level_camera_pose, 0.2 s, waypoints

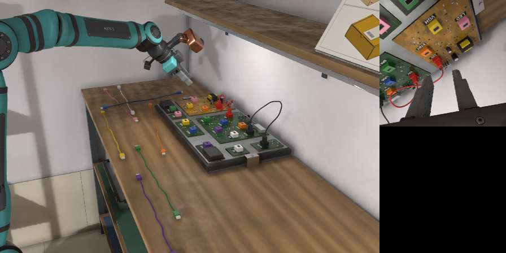R -10 459 1436, 62 75 24, -6 -26 96, 30. Base. Camera 616, 0 41 91, 100 1 0
R498615609562575524494474596030 B500500500

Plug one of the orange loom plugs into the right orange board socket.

R476621623528594519567467567030
